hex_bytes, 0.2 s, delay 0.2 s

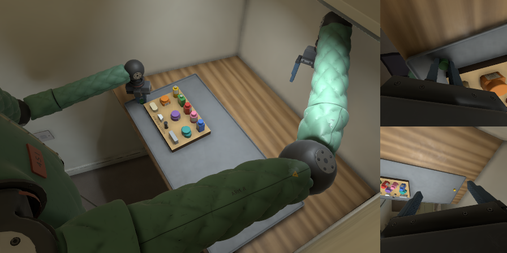R 411 718 679, -11 96 -25, 85 -3 -52, 110. L -249 1059 897, 1 100 0, 100 -1 -4, 23. Camera 1085, -1 82 57, 100 1 0

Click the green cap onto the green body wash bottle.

8008008008008008000007EA9216847F07F8864FFF
